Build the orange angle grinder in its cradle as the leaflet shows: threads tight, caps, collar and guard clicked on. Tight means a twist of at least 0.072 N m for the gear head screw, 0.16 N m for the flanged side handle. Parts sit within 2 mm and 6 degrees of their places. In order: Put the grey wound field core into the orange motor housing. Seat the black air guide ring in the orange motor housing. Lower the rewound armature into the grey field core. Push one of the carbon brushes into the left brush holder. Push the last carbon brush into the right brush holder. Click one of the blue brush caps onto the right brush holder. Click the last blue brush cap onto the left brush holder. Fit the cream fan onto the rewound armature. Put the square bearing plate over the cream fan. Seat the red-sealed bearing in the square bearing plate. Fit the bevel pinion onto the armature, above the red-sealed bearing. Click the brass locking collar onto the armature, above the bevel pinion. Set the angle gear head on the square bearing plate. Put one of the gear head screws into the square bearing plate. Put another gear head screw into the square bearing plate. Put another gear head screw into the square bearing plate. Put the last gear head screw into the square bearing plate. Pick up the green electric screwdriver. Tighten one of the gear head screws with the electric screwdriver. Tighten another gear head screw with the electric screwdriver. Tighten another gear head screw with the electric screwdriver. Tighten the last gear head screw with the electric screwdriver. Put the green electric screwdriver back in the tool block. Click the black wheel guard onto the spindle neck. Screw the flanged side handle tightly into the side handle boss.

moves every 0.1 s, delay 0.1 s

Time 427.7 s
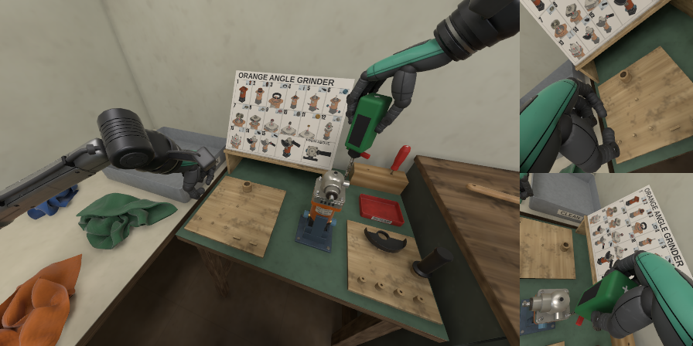C540 R548534331499600502439498579036t515522624i521573625m504573625r488568622l473569609e613535263 L461577326501600501474501403007t518469606i518437608m506456574r490460566l479461559e383556264 E500531

hold
hold
R501505500
R501505500499501500500
hold
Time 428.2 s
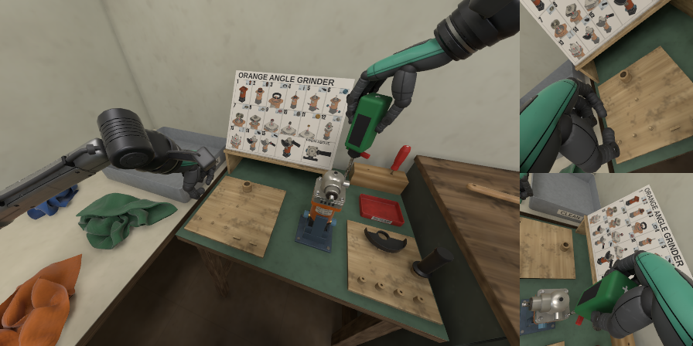C540 R548534331499600502439498579036t515522624i521573625m505573625r488568622l473569609e613535263 L461577326501600501474501403007t518469606i518437608m506456574r490460566l479461559e383556264 E500531

hold
hold
hold
hold
hold
